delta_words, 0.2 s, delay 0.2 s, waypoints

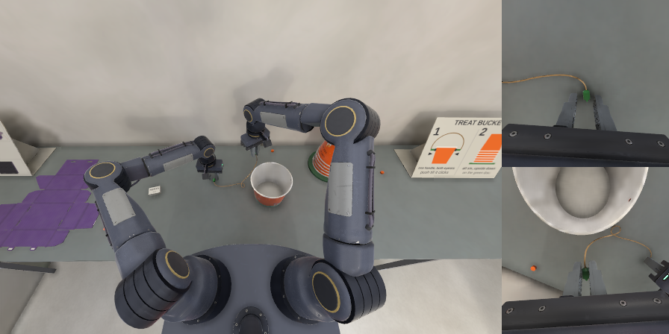R 18 604 505, 0 100 0, -84 0 -55, 10. L -183 742 465, 0 100 0, -100 0 5, 25. Base. Head 0 54. Camera 777, 0 81 58, 100 0 0

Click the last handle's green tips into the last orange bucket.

R right 1 close 10 L down 16 near 6 ccw 10 B501500500 E500500
